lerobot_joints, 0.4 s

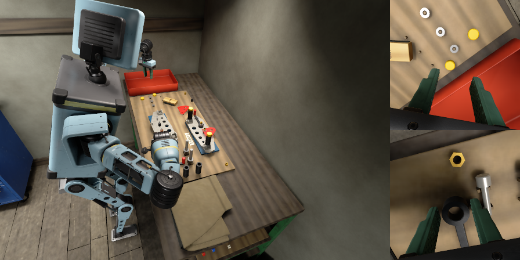R joints 108 57 -107 140 -107 79 -95, 307 -219 31, 0 0 -100, 1 100 0, 41. L joints 122 86 -86 116 -83 103 -111, 375 455 203, 0 0 -100, -62 78 0, 42. Torso joints 450. Base. Camera 164 -874 903, 32 67 -67, 93 -35 9
{"right_j1.pos": 107.8, "right_j2.pos": 57.2, "right_j3.pos": -106.8, "right_j4.pos": 140.3, "right_j5.pos": -106.6, "right_j6.pos": 78.9, "right_j7.pos": -94.5, "right_grip.pos": 38, "left_j1.pos": 121.9, "left_j2.pos": 85.7, "left_j3.pos": -85.9, "left_j4.pos": 115.7, "left_j5.pos": -83.1, "left_j6.pos": 102.7, "left_j7.pos": -110.7, "left_grip.pos": 38, "t1.pos": 450.4, "forward.pos": 0.0, "left.pos": 0.0, "turn_left.pos": 0.0}

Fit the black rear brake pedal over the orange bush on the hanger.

{"right_j1.pos": 107.8, "right_j2.pos": 57.2, "right_j3.pos": -106.8, "right_j4.pos": 140.3, "right_j5.pos": -106.6, "right_j6.pos": 78.9, "right_j7.pos": -94.5, "right_grip.pos": 1, "left_j1.pos": 121.9, "left_j2.pos": 85.7, "left_j3.pos": -85.9, "left_j4.pos": 115.7, "left_j5.pos": -83.2, "left_j6.pos": 102.7, "left_j7.pos": -110.7, "left_grip.pos": 38, "t1.pos": 450.4, "forward.pos": -0.2, "left.pos": -0.1, "turn_left.pos": 0.0}
